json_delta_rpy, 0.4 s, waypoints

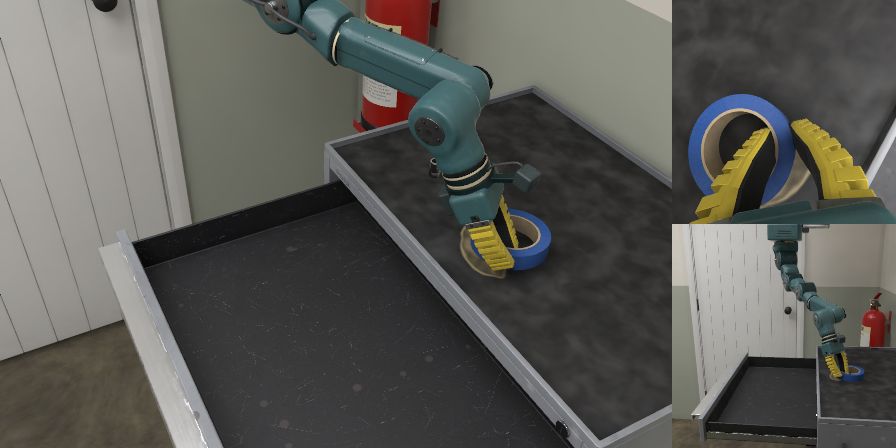R 274 -596 126, 33 -34 -88, -72 -69 0, 14. Base. Camera -286 -1164 812, 35 69 -64, 89 -45 0

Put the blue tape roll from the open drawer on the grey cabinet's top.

{"arm": {"position": {"x": -1.6, "y": -0.3, "z": -0.5}, "rotation": {"roll": 0.3, "pitch": 0.4, "yaw": -0.1}, "grip": 0.53}}
